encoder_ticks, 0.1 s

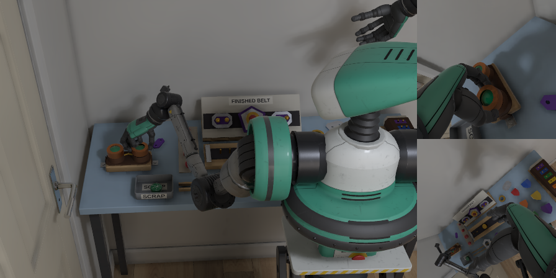R joints 83 37 -26 107 87 -109 134, 440 -94 510, 10 91 -41, 57 -39 -73, 96, tips 15 -12 123, 21 106 124, 4 106 125, -13 107 122, -28 104 102. L joints 27 18 19 86 -26 -97 57, 466 548 73, 0 1 -100, -2 -100 -1, 48, tips 15 -15 124, 24 -77 125, 6 -79 126, -10 -43 56, -22 -42 51. Torso joints 321. Base. Camera -868 374 1171, 78 -3 -63, -4 -100 0
2991,2466,1754,3263,3036,809,3567,96,15,-12,123,21,106,124,4,106,125,-13,107,122,-28,104,102,2357,2258,2268,3029,1754,944,2699,48,15,-15,124,24,-77,125,6,-79,126,-10,-43,56,-22,-42,51,321,0,0,2048

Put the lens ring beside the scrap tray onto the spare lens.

2991,2466,1754,3263,3036,809,3567,96,15,-12,123,21,106,124,4,106,125,-13,107,122,-28,104,102,2352,2259,2269,3035,1760,948,2690,33,16,-28,123,23,-71,125,6,-72,124,-10,-43,55,-21,-41,51,321,0,0,2048
